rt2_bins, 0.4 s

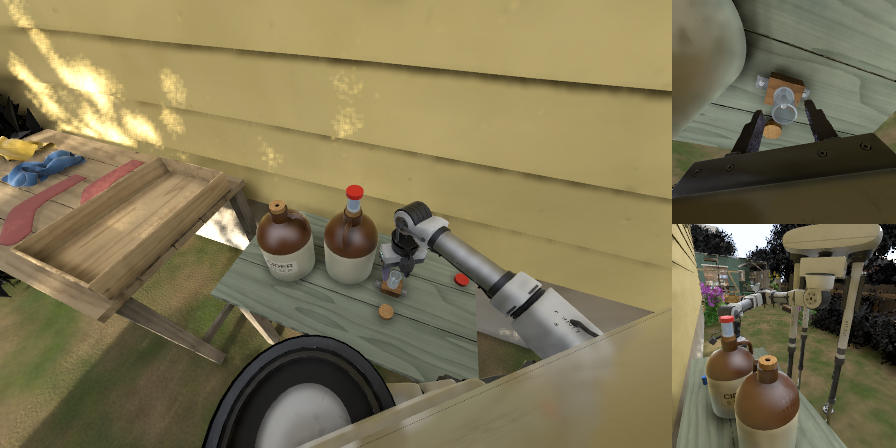R 504 -288 91, -9 1 -100, -14 -99 0, 56. Camera 245 -23 687, 63 -19 -75, -29 -96 0

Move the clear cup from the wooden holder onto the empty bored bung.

0 128 129 122 128 127 128 181
